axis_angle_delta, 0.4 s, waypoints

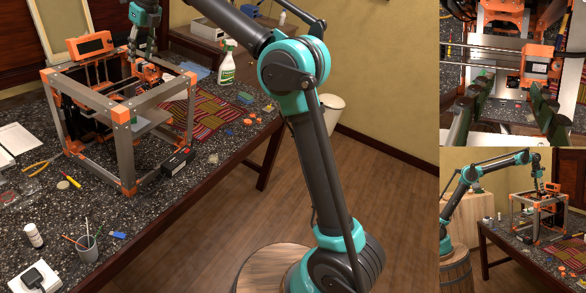R 864 438 403, 14 16 -98, 68 -73 -3, 54. Camera -50 359 778, 75 -19 -63, -15 -98 12

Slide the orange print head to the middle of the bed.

position: 4.1 -1.3 0.1; rotation: 0.26 -0.50 0.83 7.5; gripper: 5.7
